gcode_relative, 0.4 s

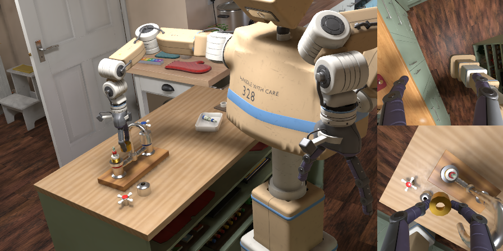R 327 -516 181, 0 -1 -100, -63 -78 1, 35, tips 0 -26 145, 0 26 146. L 366 455 483, 2 0 -100, 0 -100 0, 126, tips 0 75 146, 0 -74 147. Base. Camera 972 906 1015, -49 -74 -45, -80 59 -10

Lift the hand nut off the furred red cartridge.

T1 G91 G1 X-33.4 Y75.8 Z-47.8 A0.1 B-0.2 C-15.3 S19.1
